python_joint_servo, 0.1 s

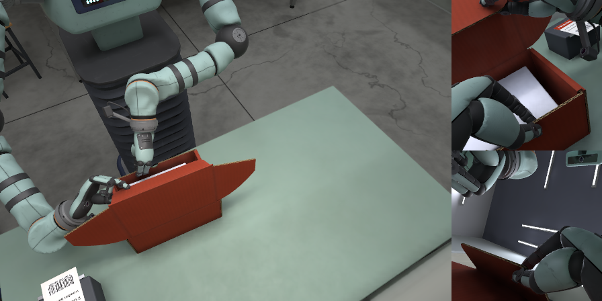R joints 44 39 -56 47 -19 105 -30, 537 -172 216, 60 79 9, -59 37 72, 0, tips 15 39 103, 13 50 106, 5 38 53. L joints 53 13 -69 92 39 -80 113, 427 -129 106, -4 -38 -93, -100 9 0, 0, tips 13 -35 104, 14 -44 105, 5 -38 52. Torso joints 328. Base. Camera 916 -137 800, -51 28 -82, 50 87 -2
right.servo_j([0.769, 0.679, -0.981, 0.822, -0.337, 1.834, -0.522])
right.gripper.move(0.000)
right.move_thumb(0.015, 0.039, 0.103)
right.move_index(0.013, 0.050, 0.106)
right.move_middle(0.005, 0.038, 0.053)
left.servo_j([0.926, 0.220, -1.197, 1.614, 0.688, -1.399, 1.977])
left.gripper.move(0.000)
left.move_thumb(0.013, -0.035, 0.104)
left.move_index(0.014, -0.044, 0.105)
left.move_middle(0.005, -0.038, 0.052)
torso.move(0.328)
base.move(0.000, 0.000, 0.000)

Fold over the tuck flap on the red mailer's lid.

right.servo_j([0.754, 0.700, -0.977, 0.873, -0.295, 1.767, -0.466])
right.move_thumb(0.017, 0.060, 0.092)
right.move_index(0.017, 0.027, 0.096)
left.servo_j([0.927, 0.221, -1.196, 1.615, 0.690, -1.399, 1.976])
left.move_thumb(0.016, -0.059, 0.091)
left.move_index(0.019, -0.022, 0.092)
left.move_middle(0.005, -0.037, 0.053)
